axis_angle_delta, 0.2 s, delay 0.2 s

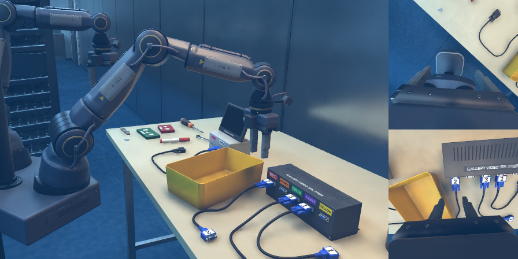R 360 -657 159, 2 -2 -100, -56 -83 0, 44. L 376 -31 290, 0 0 -100, 0 -100 0, 110. Camera -593 -994 522, 82 49 -29, 51 -86 1

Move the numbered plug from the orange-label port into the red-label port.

done
